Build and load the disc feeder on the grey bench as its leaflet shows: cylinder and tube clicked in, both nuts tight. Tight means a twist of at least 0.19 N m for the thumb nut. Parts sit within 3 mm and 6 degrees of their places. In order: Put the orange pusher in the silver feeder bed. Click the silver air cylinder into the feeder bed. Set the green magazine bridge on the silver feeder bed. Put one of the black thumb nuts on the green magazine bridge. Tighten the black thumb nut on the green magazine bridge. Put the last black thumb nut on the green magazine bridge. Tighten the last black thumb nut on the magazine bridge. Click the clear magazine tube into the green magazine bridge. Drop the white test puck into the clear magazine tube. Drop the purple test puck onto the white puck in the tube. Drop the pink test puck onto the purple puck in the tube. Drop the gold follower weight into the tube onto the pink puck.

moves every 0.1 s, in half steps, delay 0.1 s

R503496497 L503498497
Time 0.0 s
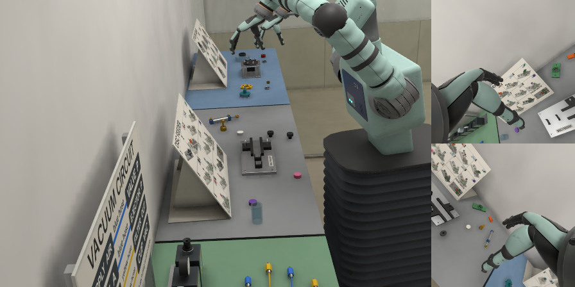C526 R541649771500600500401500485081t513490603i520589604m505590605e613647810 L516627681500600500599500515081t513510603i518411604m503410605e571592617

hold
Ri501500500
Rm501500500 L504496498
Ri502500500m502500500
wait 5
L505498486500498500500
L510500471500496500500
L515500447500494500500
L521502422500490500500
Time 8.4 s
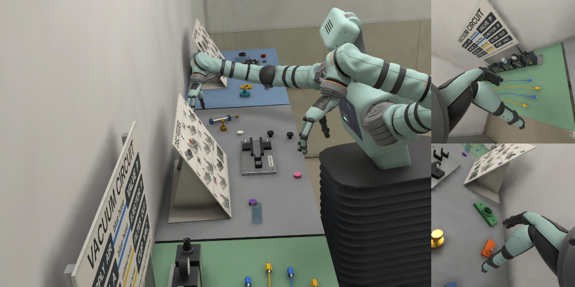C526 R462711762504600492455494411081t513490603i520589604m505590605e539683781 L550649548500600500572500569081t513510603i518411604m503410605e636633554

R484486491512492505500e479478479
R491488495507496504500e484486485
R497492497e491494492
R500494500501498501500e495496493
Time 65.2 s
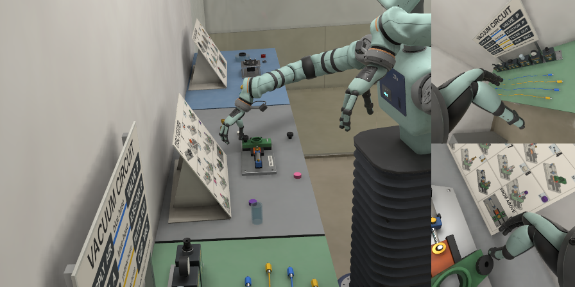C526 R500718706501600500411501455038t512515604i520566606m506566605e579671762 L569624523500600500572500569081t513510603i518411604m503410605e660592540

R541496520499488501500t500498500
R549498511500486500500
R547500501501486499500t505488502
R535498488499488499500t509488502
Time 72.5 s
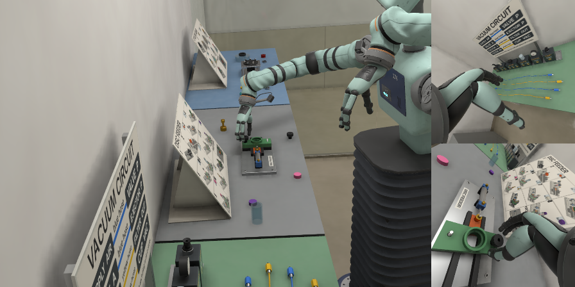C526 R511718709500600500449500414041t514512604i520565606m506566605e583669767 L569624523500600500572500569081t513510603i518411604m503410605e660592540

hold
R501500499t500502500i500499499m500498500
R501502499t500505500i500497500
Rt500502500
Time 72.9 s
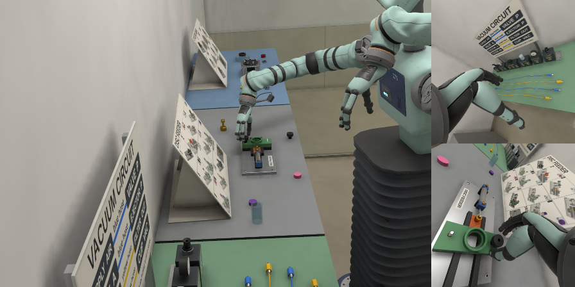C526 R511718709500600500449500414040t513513604i520565605m506565605e583669767 L569624523500600500572500569081t513510603i518411604m503410605e660592540

Rt500504500i500496500m500496500
Rt500504500i500495500m500496500
Ri500495500m500496500
Rt500504500i500495500m500496500
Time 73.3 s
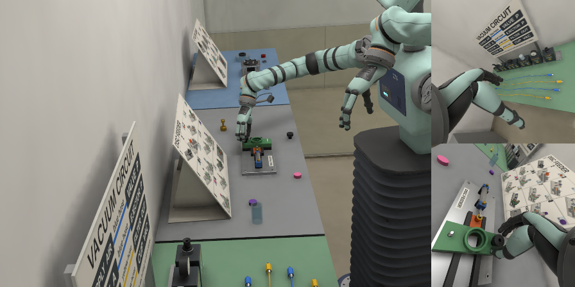C526 R511718709500600500449500414030t513518604i520560605m506561605e583670767 L569624523500600500572500569081t513510603i518411604m503410605e660592540

Rt500504500i500495500m500496500
Ri500495500m500496500
Rt500501500i500495500m500496500
Rt500499500m500496500
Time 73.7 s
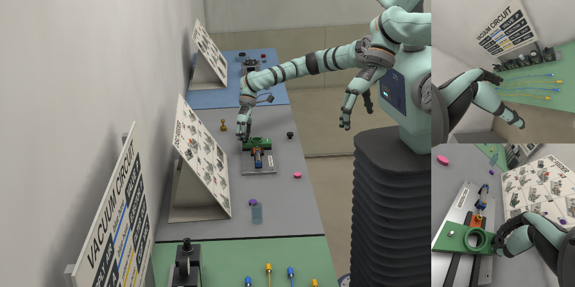C526 R511718709500600500449500414022t513521604i520554606m506556605e583670767 L569624523500600500572500569081t513510603i518411604m503410605e660592540

Ri500500499m500496501
Rt500504499i500497499m500499500
Rt501515497i499492498m499495498
Rt502521494i498488497m499492496
R501498501499502501500m499492496
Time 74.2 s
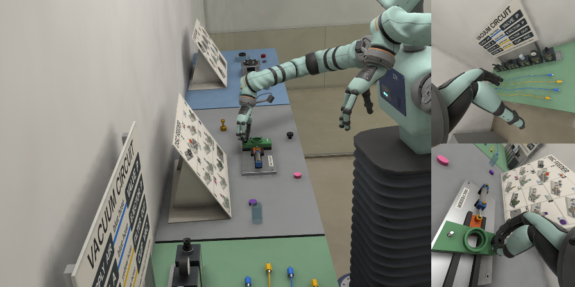C526 R511718709500600500449500414018t513523604i520552606m505553605e583670767 L569624523500600500572500569081t513510603i518411604m503410605e660592540

R501498501499516501500t502520494i498488496m500491496
R501498501500532500500
R503498500500538500500t503521493i498487495m500490496
R503498500500538500500t504520494i498489496m499491497
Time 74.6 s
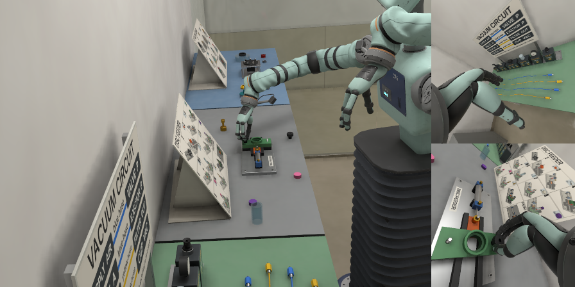C526 R511718709500600500436500423017t510523604i520551605m506553605e584669768 L569624523500600500572500569081t513510603i518411604m503410605e660592540

R501498501500538500500
R501498501500538500500t508523492i497488496m499489495
R501498501500538500500t509525491i497487495m499487494
R501498501500538500500t509528489i497486494m499486493
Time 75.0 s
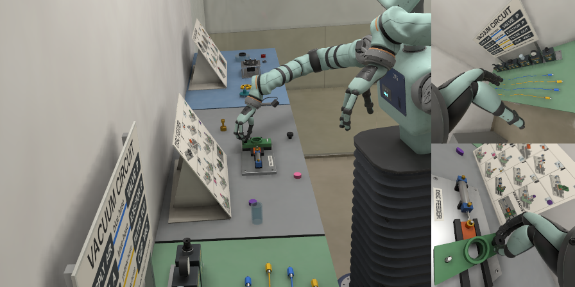C526 R511718709500600500415500447016t509523604i520550605m506554605e586668769 L569624523500600500572500569081t513510603i518411604m503410605e660592540

R500498503501540501500
R500498503501540501500
R500498503500538500500t508527489
R499496504500538500500
